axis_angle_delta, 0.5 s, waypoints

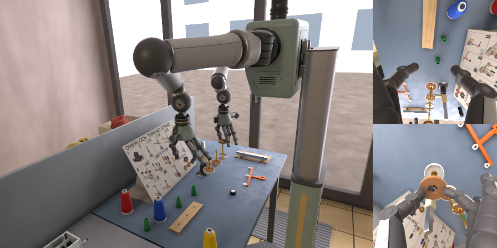R 319 -86 187, 2 0 -100, -87 50 -2, 31, tips 0 -26 144, 23 82 144, 0 23 145, -23 78 145. L 321 297 247, 0 0 -100, 100 1 0, 56, tips 0 37 145, 23 -102 129, 0 -36 147, -23 -102 129. Base. Camera -169 1039 701, 51 -80 -33, -85 -52 -5

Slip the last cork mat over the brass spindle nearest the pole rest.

right position: 0.0 0.0 -2.5; rotation: -0.33 0.63 -0.71 0.1; gripper: 1.6; thumb: 0.0 2.0 -0.8; index: 0.0 0.0 0.0; middle: 0.0 -3.1 -1.4; ring: 0.0 0.0 0.0
left position: 0.0 0.0 0.0; rotation: 0.71 0.16 -0.68 0.4; gripper: 5.6; thumb: 0.0 0.0 0.0; index: 0.0 0.0 0.0; middle: 0.0 0.0 0.0; ring: 0.0 0.0 0.1
base: -0.1 0.0 0.0
